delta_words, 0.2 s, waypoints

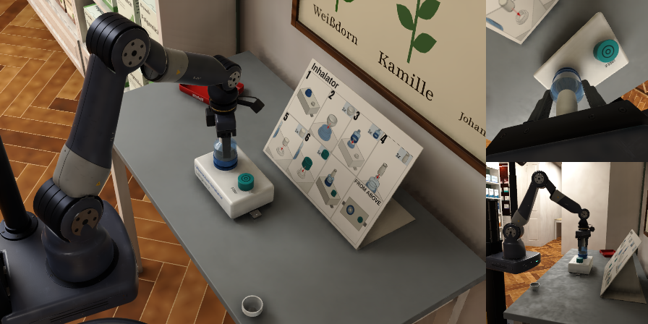R -44 1089 1233, 1 100 0, 13 0 -99, 59. Camera 1217, 0 68 73, 100 0 0

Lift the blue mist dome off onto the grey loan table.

R up 2 ccw 19 close 14
